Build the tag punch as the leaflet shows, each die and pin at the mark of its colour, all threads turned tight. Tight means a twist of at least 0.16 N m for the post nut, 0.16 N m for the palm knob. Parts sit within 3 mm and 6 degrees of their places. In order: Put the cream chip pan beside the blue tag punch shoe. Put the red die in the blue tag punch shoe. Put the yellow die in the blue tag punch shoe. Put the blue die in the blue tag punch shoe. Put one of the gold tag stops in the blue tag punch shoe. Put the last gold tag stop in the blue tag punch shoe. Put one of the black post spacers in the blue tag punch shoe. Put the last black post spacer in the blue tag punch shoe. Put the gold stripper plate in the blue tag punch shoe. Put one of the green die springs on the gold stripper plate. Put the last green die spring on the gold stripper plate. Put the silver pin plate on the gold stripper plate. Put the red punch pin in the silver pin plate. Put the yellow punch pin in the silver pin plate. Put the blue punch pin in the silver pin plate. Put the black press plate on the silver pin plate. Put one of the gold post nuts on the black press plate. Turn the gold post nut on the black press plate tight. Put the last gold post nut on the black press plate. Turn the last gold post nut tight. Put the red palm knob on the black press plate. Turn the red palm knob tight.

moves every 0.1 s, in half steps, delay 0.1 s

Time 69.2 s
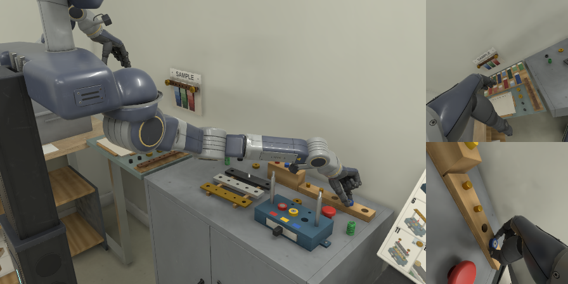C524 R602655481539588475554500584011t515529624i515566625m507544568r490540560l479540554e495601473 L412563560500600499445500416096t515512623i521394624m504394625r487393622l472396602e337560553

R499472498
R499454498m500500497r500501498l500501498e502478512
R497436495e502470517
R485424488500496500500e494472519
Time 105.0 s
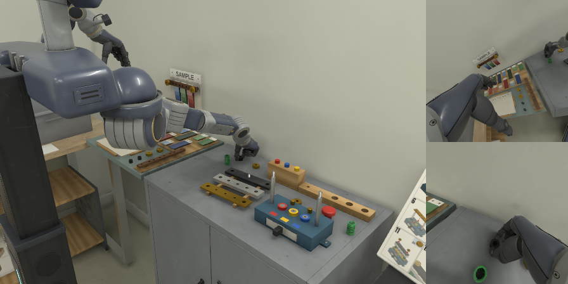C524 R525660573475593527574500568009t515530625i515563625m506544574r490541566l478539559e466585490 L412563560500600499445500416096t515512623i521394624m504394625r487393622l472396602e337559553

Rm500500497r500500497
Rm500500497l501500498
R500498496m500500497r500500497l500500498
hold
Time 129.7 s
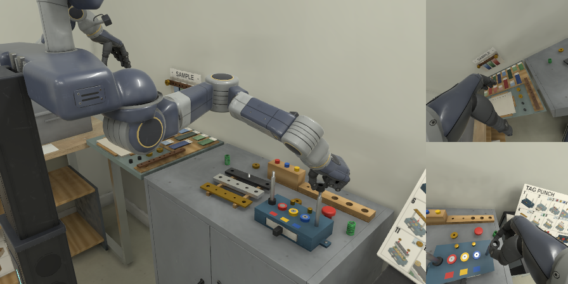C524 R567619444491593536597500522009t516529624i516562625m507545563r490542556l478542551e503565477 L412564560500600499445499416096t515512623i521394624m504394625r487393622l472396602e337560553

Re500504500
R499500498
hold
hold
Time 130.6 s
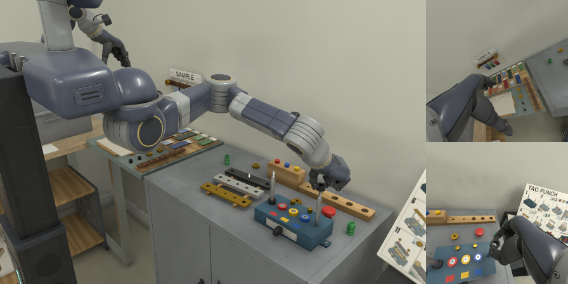C524 R568620446490593536597502522009t516529624i516562625m507545563r490542556l478542551e502566478 L412563560500600499445500416096t515512623i521394624m504394625r487393622l472396602e337560553

R499520498
R499522498500500500500
R498524496
R498534496e500514500
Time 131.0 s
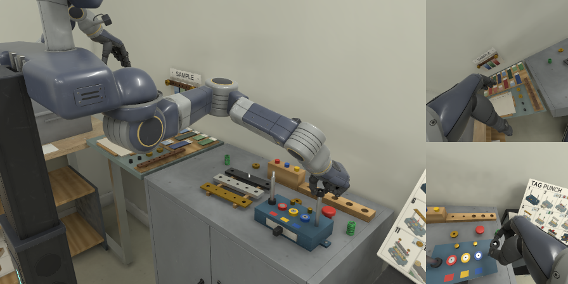C524 R568625446489593535597503522009t516529624i516562625m507545563r490542556l478542551e503568478 L412563560500600499445500416096t515512623i521394624m504394625r487393622l472396602e337560553

R499542498e503516496
R499546498e501522497
R501546497e501524497
R499548498e503524494
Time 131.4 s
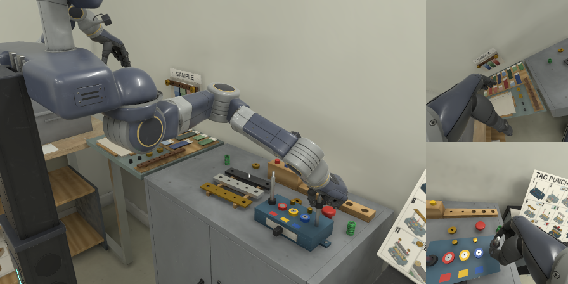C524 R568635446489593535597503522009t515529624i516562625m507545563r490542556l478542551e503572477 L412563560500600499445500416096t515512623i521394624m504394625r487393622l472396602e337560553

R499546498
R498546496
R498544496
R499530498
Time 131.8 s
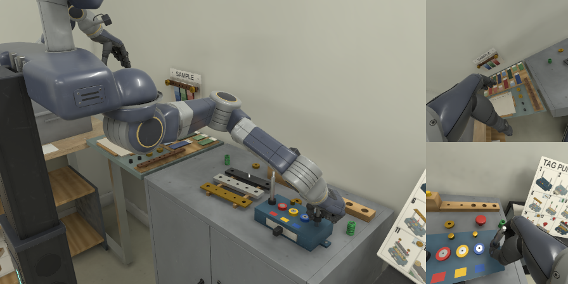C524 R568645446489593535597503522009t515529624i516562625m507545563r490542556l478542551e504578476 L412563560500600499445500416096t515512623i521394624m504394625r487393622l472396602e337560553

R499516498
R499508498
R499504498
hold
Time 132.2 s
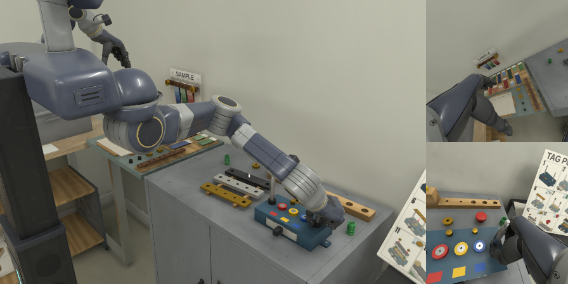C524 R568649446489593536597503522009t515529624i516562625m507545563r490542556l478542551e503581475 L412563560500600499445500416096t515512623i521394624m504394625r487393622l472396602e337560553

hold
Rt501507498i501494498
Rt500499500i500499500
Rt500498500i500502500
Rt500498500i500503500
Rt500497500i500504500
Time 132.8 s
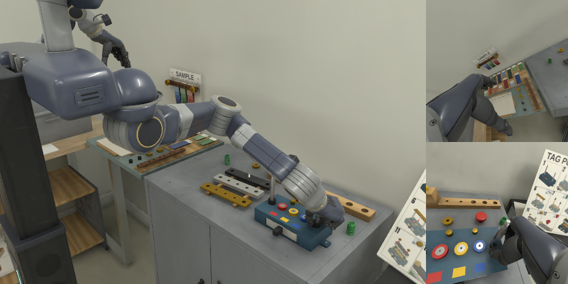C524 R568649446489593535597503522011t515527624i516562625m507545563r490542556l478542551e503581475 L412563560500600499445500416096t515512623i521394624m504394625r487393622l472396602e337560553

hold
Rt500499500i500503500
Ri500503500
hold
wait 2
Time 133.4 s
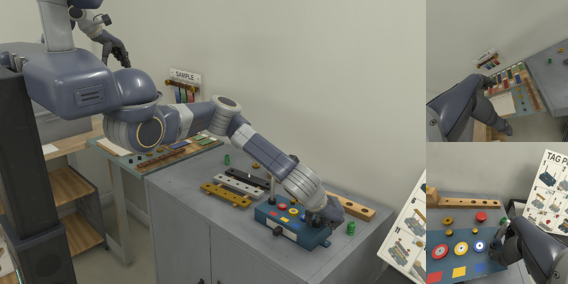C524 R568649446489593535597503522016t515525624i516567625m507545563r490542556l478542551e503581475 L412563560500600499445500416096t515512623i521394624m504394625r487393622l472396602e337560553

R499484498
R499468498i499501501e500480504
R499466498t500499500i499502501m500499505r500498503l501498502e502476504
R499474498m500498507r500498506l501498506
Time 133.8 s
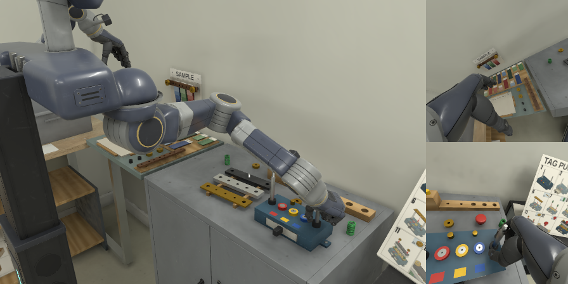C524 R568645446490593535597503522016t515525624i516568625m507545563r490542556l478542551e503579476 L412563560500600499445500416096t515512623i521394624m504394625r487393622l472396602e337560553

R499486498m499499508r500499505l500499504
Rm499500506r500500503l500499503
Rm499501504r500500502l500500502
Rm500500502r500500502
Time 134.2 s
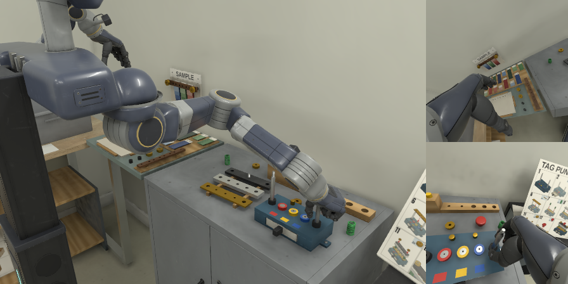C524 R568642446489593535597503522017t515524624i515570626m506543572r490540561l478539556e503577476 L412563560500600499445500416096t515512623i521394624m504394625r487393622l472396602e337560553

Rm500500502r500500502
Rt500496501i500506501m500500505r500500502l500500502
Rt499485502i500516501m499505523r500500502
Rt500473501i503527500m498528544r500500502
Rt500469499i506526499m498553546l501500501
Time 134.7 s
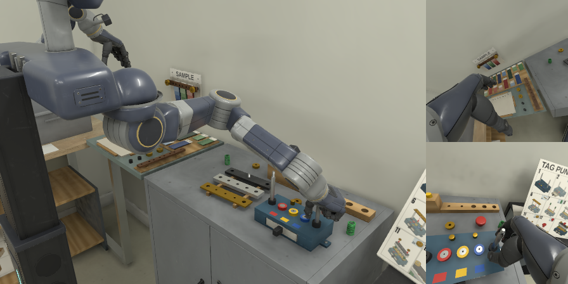C524 R568642446489593535597503522025t515520625i515576627m506543580r490540564l478539558e503577476 L412563560500600499445500416096t515512623i521394624m504394625r487393622l472396602e337560553

Rt501477497i505518498m499556528
Ri506510498m502536508
Rt500495499m502518500
hold
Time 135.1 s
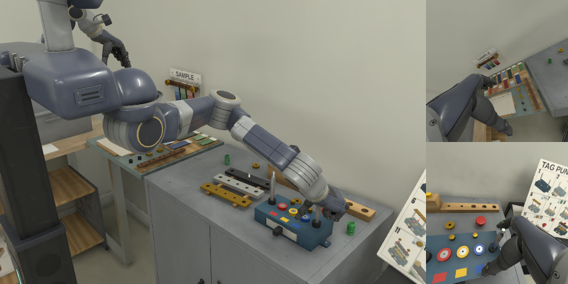C524 R568642446489593535597503522096t515489623i522603625m505601626r490540566l479539559e503577476 L412563560500600499445500416096t515512623i521394624m504394625r487393622l472396602e337560553

hold
hold
R499476498
R497452499t500504501i500496501m501496499
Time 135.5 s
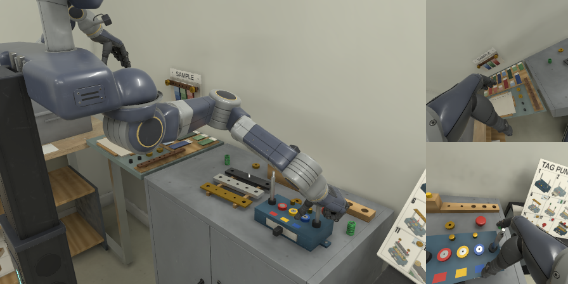C524 R568642446489593535597503522096t515488623i524605624m506607626r490540566l479539559e503577476 L412563560500600499445500416096t515512623i521394624m504394625r487393622l472396602e337560553

R489434508497494499500t500512502i500488501m501488500e489468513
R476424519493488499500t500513501i500487500e475462522
R455434539490484498500t500513500i500489500m500488500e448468539
R437452556489482497500t500510500i500489500m500489500e427480545
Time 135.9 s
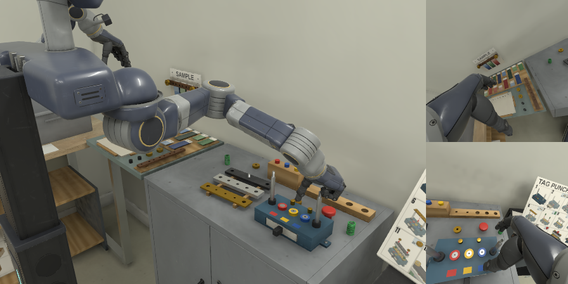C524 R564627449488594531596503528080t515500625i524592625m507596626r490540566l479539559e500570480 L412563560500600499445500416096t515512623i521394624m504394625r487393622l472396602e337560553

R427472563490480494500t500512500i500488500m500489500e410492548
R424488565490478494500t500507500i500495500m500489500e403498542
R424496565488478495500t500505500i500496500m500495500e394502535
R425498567491478496500t500499500i500499500m500499500
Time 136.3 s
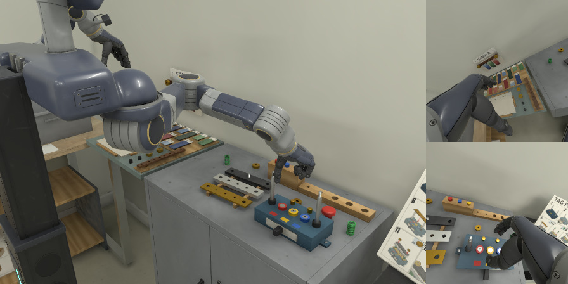C524 R548622463489597521591502542056t515511625i524582625m507582626r490540566l479539559e481568490 L412564560500600499445499416096t515512623i521394624m504394625r487393622l472396602e337560553

R425498567491478496500t500504500i500496500m500499500
R424500565490480494500t500502500i500499500m500498500e380508504
R424500565490480494500t500504500i500498500e376508496
R424502565492480493500t500501500i500501500e379508485
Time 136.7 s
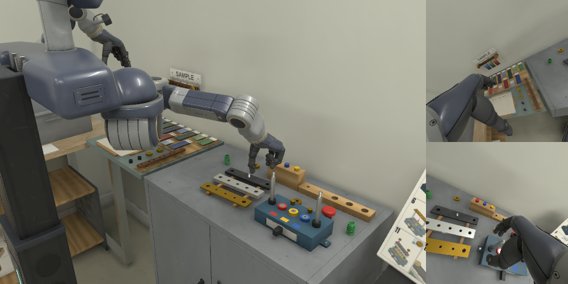C524 R533622477490599512584501555052t515513625i524579626m507581626r490540566l479539559e454570494 L412563560500600499445499416096t515512623i521394624m504394625r487393622l472396602e337559554

R424506565491480491500e386510472
R425510564491478491500i500501500e388512464
R430530560492478493500
R439552552494480492500
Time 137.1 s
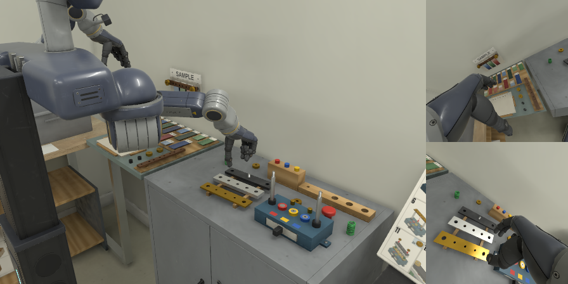C524 R514624494496600503572501569051t515514625i524580626m507580626r490540566l479539559e428572488 L412563560500600499445499416096t515512623i521394624m504394625r487393622l472396602e338560554

R459574533496486493500
R479588516498494496500e477550474
R493584504e493544483
R499572498e502540487
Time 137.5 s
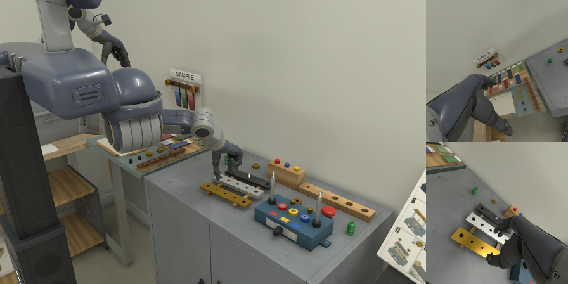C524 R506641500500600499566501575051t515514625i524580626m507580626r490540566l479539559e416583480 L412563560500600499445500416096t515512623i521394624m504394625r487393622l472396602e338559554

R501552497e502530490
R498534496e501520493
R498516496
R499504498500498500500
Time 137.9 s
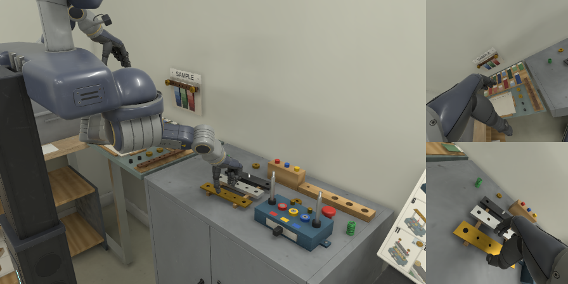C524 R507651500500600499567501575051t515514625i524580626m507580626r490540566l479539559e416589477 L412564560500600499445500416096t515512623i521394624m504394625r487393622l472396602e338560554

hold
hold
hold
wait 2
R500508496
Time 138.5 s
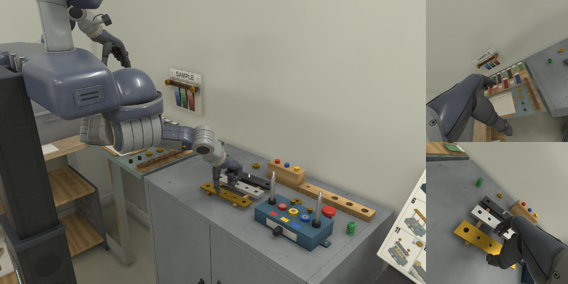C524 R506652500500600499566501575051t515514625i524580626m507580626r490540566l479539559e416590477 L412563560500600499445500416096t515512623i521394624m504394625r487393622l472396602e338560554

R501518497502500499500
R501524497
R500524496
R501518497
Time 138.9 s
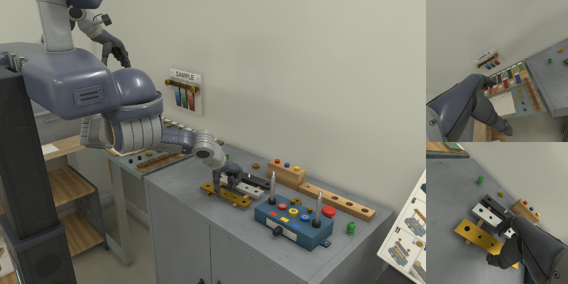C524 R507655500500600500566500575051t515514625i524580626m507580626r490540566l479539559e416593476 L412563560500600499445500416096t515512623i521394624m504394625r487393622l472396602e338560554

R499510498
hold
R499508498499500503500m500501500
hold
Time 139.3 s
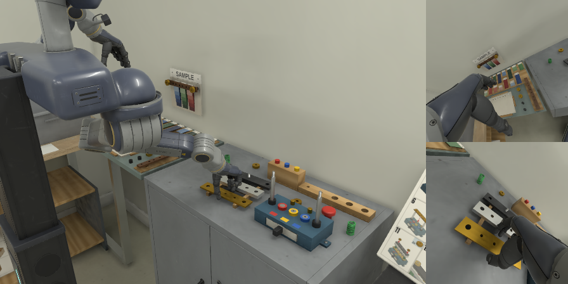C524 R507657500501600501566499575051t515514625i524580626m506579625r490540566l479539559e416594475 L412563560500600499445500416096t515512623i521394624m504394625r487393622l472396602e338560554

Rt500504500i500496500m500497500
Rt500505500i500495500m500496501
Ri500495500
Rt500504500i500495500m500496501
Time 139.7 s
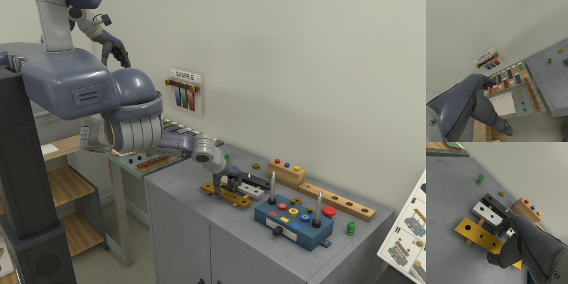C524 R507657501501600501566498575044t515518625i524576626m506576625r490540566l479539559e416594475 L412563560500600499445500416096t515512623i521394624m504394625r487393622l472396602e338560554

Rt500504500i500494500m500495500
Rt499504500i500494500m500495500
R500498496t499500500i500499500m500499500
Rt501514497i499494498m500494498r500500499l500500499
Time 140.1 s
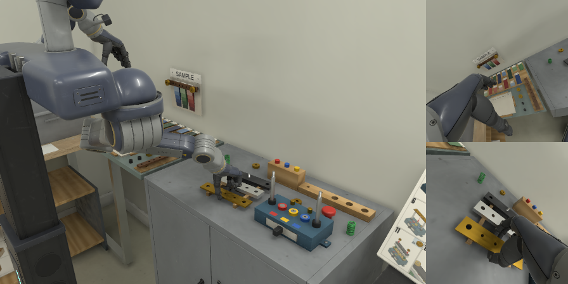C524 R507658501500600500566500575037t515520625i524572626m506572626r490540566l479539559e416594476 L412563560500600499445499416096t515512623i521394624m504394625r487393622l472396602e338560554

Rt502527492i499488496m500488495r500500497l500500497
Rt503536487i498482495m499483493
Rt503534488r500500497
Rt503534488i498481495m499482493r500500497l501501498
Rl501501498
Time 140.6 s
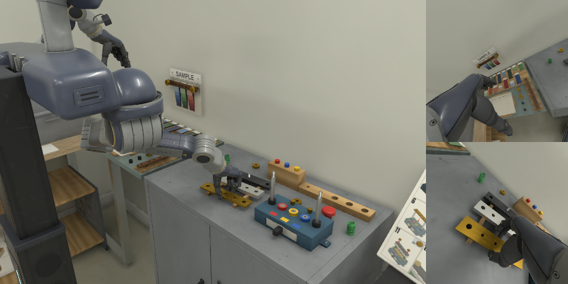C524 R507658500500600500566500575034t515523624i524571625m506571625r490540563l479539557e417594476 L412563560500600499445500416096t515512623i521394624m504394625r487393622l472396602e338560554

Rr500500497l501501498
Rr500500497l500500498
R499496498
R499484498r500501497l500500498
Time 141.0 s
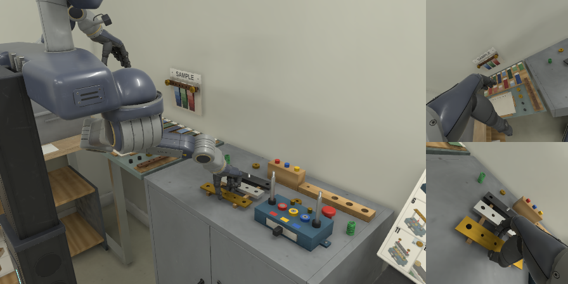C524 R507658500500600500566500575034t515522624i524571625m506571625r491540559l479540554e417594476 L412563560500600499445500416096t515512623i521394624m504394625r487393622l472396602e338560554

R501468497
R501448497e498468513
R499426498t503535487r499501499l500501499e498452517
R498408496e498444517
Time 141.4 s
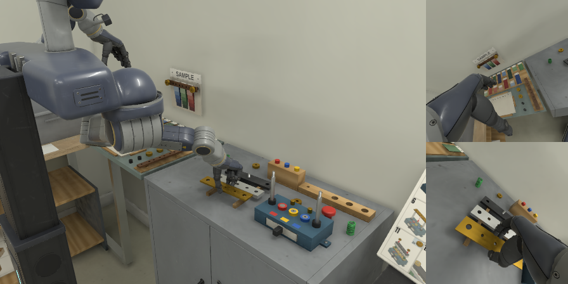C524 R507650500500600500566500575034t515522624i524571625m506571625r491541557l479540552e416591477 L412563560500600499445499416096t515512623i521394624m504394625r487393622l472396602e338560554

R502398495e500442518
R517400484500502500500t504535487r500502499l500501499e518444525
R532408470500504500500e536452530
R553430454500504500500e563464539
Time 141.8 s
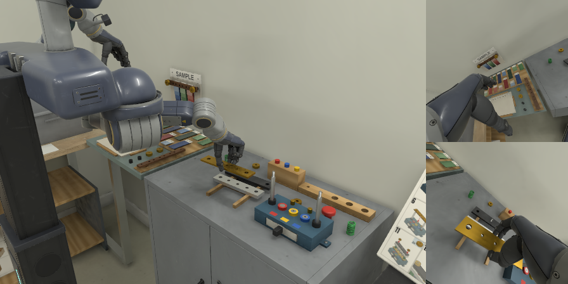C524 R509629498500600500567500574034t515522624i524571625m506571625r490542556l478542551e417578481 L412564560500600499445500416096t515512623i521394624m504394625r487393622l472396602e337560554

R570454440500504500500e587474545
R577474432500504500500e601484542
R579484431500504500500e614490532
R579490431500506500500e618492522
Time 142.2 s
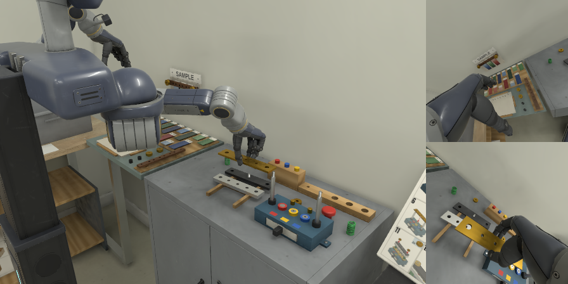C524 R524620485500600500569500572034t516522624i524571625m506571625r490543556l478542551e435572490 L412564560500600499445500416096t515512623i521394624m504394625r487393622l472396602e338560554

R578492429500506500500e617498511
R578492429502504499500e620500500
R576496430502504499500e615498491
R569498439500506500500e598498484
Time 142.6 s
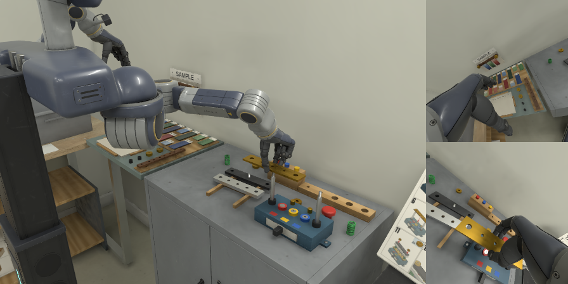C524 R542619470500600500572500570034t516522624i524571625m506571625r490543556l478542551e462572493 L412564560500600499445500416096t515512623i521394624m504394625r487393622l472396602e337559553

R557500450e578500481
R538506464e550500487
R522510477
R510504488
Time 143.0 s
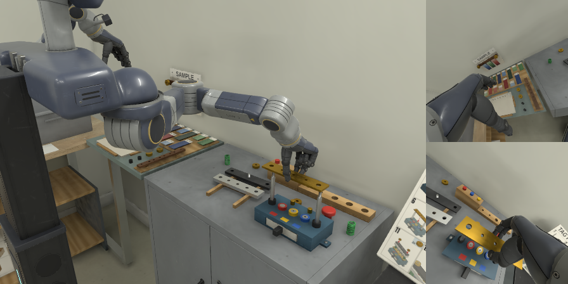C524 R554620461499600500573500568034t516522624i524571625m506571625r490543556l478542551e479571490 L412564560500600499445500416096t515512623i521394624m504394625r487393622l472396602e337560553

hold
hold
hold
hold
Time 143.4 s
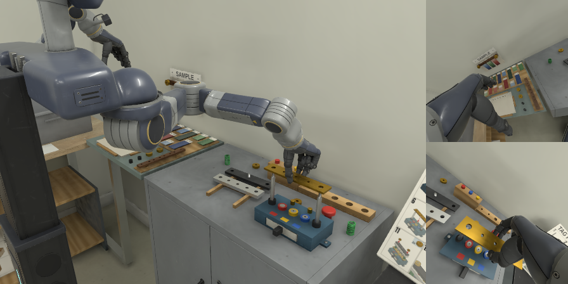C524 R554621460500600500573500568034t516522624i524571625m506571625r490543556l478542551e481572489 L412563560500600499445500416096t515512623i521394624m504394625r487393622l472396602e337560553

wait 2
R499502498500502500500
R500508500
R500514500
R499518498
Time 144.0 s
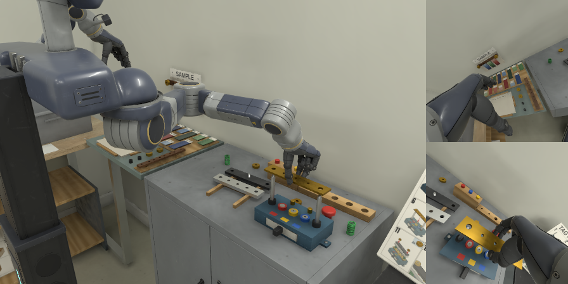C524 R555622461500600500574500567034t516522624i524571625m506571625r490543556l478542551e481573489 L412563560500600499445500416096t515512623i521394624m504394625r487393622l472396602e337560553

R498520496
R498522496
R501532497e501514497
R501544497e501516497
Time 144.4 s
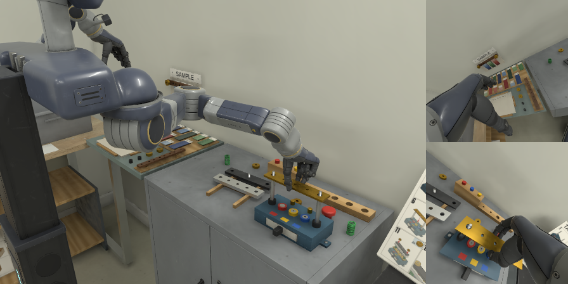C524 R554628461500600500574500567034t516522624i524571625m506571625r490543556l478542551e480576489 L412563560500600499445500416096t515512623i521394624m504394625r487393622l472396602e337560553

R498550496
R498550496
R499548498
R499546498e499524494
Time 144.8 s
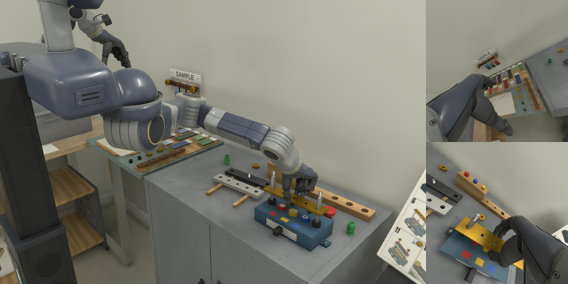C524 R555640461500600500574501567034t516522624i524571625m506571625r490543556l478542551e480581488 L412563560500600499445500416096t515512623i521394624m504394625r487393622l472396602e337560553

R498532496e502514495
R498516496e503506496
R499506498
hold
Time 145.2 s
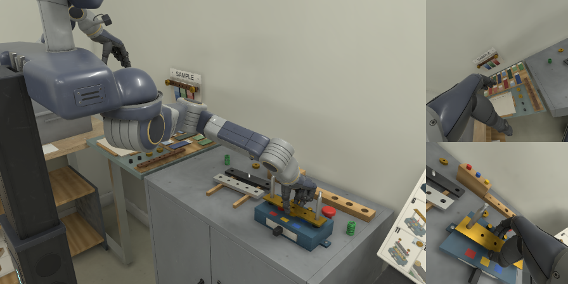C524 R554647461500600500574500567034t516522624i524571625m506571625r490543556l478542551e480585487 L412563560500600499445500416096t515512623i521394624m504394625r487393622l472396602e337560553

R499498498
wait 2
Rt502527492i498486497m499487496
Rt501509498i499495499m500495499
Rt500499500i500501500m500501500
Rt500498500i500502500m500502500
Rt500497500i500503500m500503500
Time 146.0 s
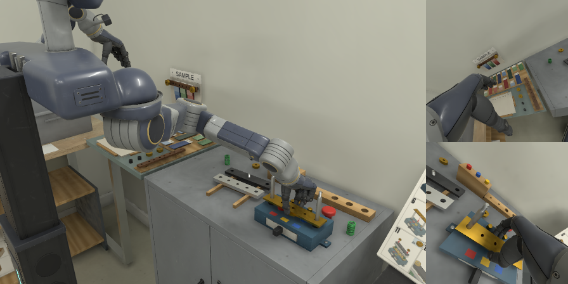C524 R555647461500600500574500567037t516520625i524572625m506572626r490543556l478542551e480585487 L412563560500600499445500416096t515512623i521394624m504394625r487393622l472396602e337560553

Rt500497500i500504500m500504500
Rt500494500i500505500m500505500r500498504l500498504
R501502497t500496500i500503500m500503500l500499503
Rt499498500r500498507l501498506
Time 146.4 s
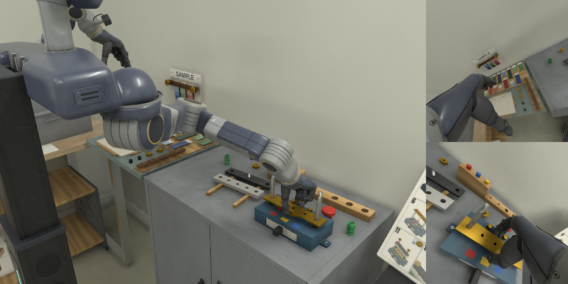C524 R554647461500600500574500567047t516516625i524577626m506577626r490542558l478541552e480585487 L412563560500600499445500416096t515512623i521394624m504394625r487393622l472396602e337560553

Rr500500504l500500503
Rt500501500r500500503l500500503
Rt500501500r500500502l500500502
Rr500500502
Rr500500502
Rr500500502l500500501
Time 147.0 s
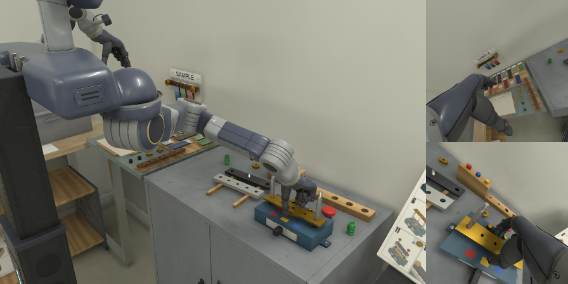C524 R555647461500600500574500567048t515515625i524578625m506578626r490541564l478540558e480585487 L412563560500600499445500416096t515512623i521394624m504394625r487393622l472396602e337560553

R498496496
R498476496r500499501
R499452498l501499501
R499430498e504462507
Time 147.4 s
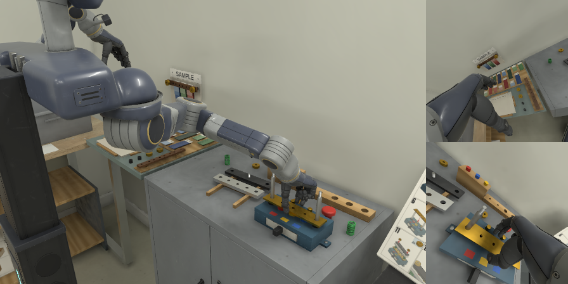C524 R555643461500600500574500567047t515515625i524578625m506578626r490541566l478540559e480584488 L412563560500600499445500416096t515512623i521394624m504394625r487393622l472396602e337560553

R498414501t500504500i500496500m500495500e501448511
R490410519t500505500i500495500m500494500
R481416542t500505500i500495500
R471438565t500501500i500499500m500499500
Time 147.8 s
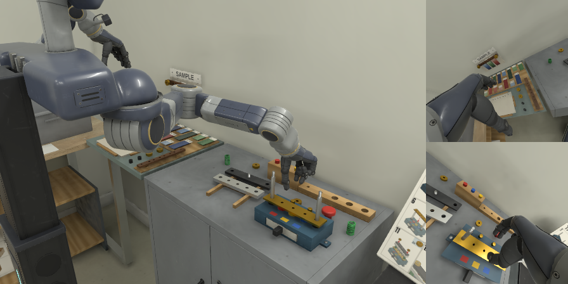C524 R553625464500600500574500567040t515519625i524574625m506573626r490540566l479539560e478575490 L412563560500600499445500416096t515512623i521394624m504394625r487393622l472396602e337560553

R462464583t500510498i499495499m500495498r500500499l500500499e416484517
R460482591t500502500i500499500m500499500r499500500l500500501e415488511
R459494594t501510498i500494499m500494498r500500499l500500499e412498506
R459500594t500497501i501501501m500502501r500500501l500500501e420506499
